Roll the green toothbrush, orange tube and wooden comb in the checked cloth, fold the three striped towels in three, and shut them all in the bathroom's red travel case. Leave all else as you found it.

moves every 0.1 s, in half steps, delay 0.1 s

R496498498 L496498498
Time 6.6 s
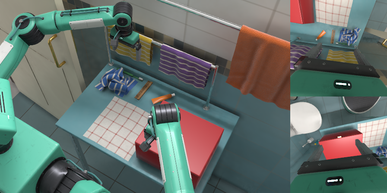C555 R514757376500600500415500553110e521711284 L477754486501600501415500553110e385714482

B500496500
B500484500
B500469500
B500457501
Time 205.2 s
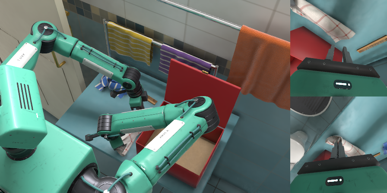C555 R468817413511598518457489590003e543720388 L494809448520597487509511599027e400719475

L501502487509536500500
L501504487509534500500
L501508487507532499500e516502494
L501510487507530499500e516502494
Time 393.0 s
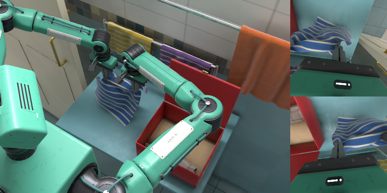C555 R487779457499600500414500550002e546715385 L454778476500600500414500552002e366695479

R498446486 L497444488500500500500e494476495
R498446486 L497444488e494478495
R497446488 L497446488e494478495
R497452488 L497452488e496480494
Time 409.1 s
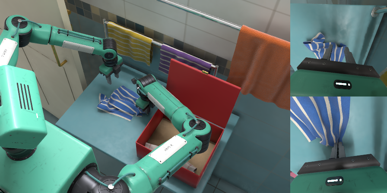C555 R499830461500600500564500577003e541746382 L457810496500600500564500577041e374716480

hold
R500506496
hold
hold
R502496495498500495500
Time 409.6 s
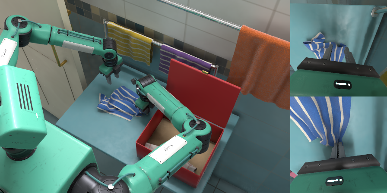C555 R499830460500600500564500577003e541746382 L457810496500600500564500577041e374716480

R506492492495500491500
R510486492493500486500
R514480489490500482500
R516482485490500484500
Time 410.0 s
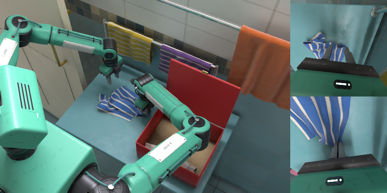C555 R501828459508600496564498577003e540744384 L458810496500600500564500577041e374716480

R516488483490500484500
R520492485490500484500
R523492484491500485500
R521494483492500488500
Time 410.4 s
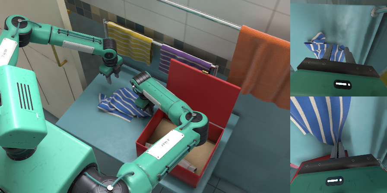C555 R504826456519597488563497577003e539741387 L457810496500600500564500577041e374716480

R518496484493500490500
R515496487497500492500
R511496490498500495500
R507498494
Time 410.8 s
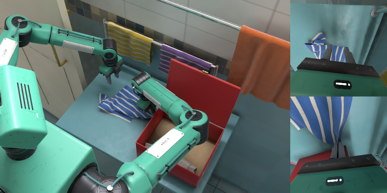C555 R508825453526595484563495577003e539739387 L457810496500600500564500577041e374716480

hold
hold
hold
L508504497500502500500
L515512496500504500500
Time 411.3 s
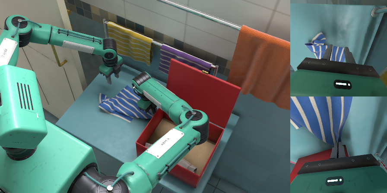C555 R509826453526595484563496577003e539739387 L457810496500600500564500577041e374716480

L522520495500504500500
R498498499502500501500 L526526496500504500500
R498498499501500503500 L527530494
R498498499501500503500 L524532495500502500500
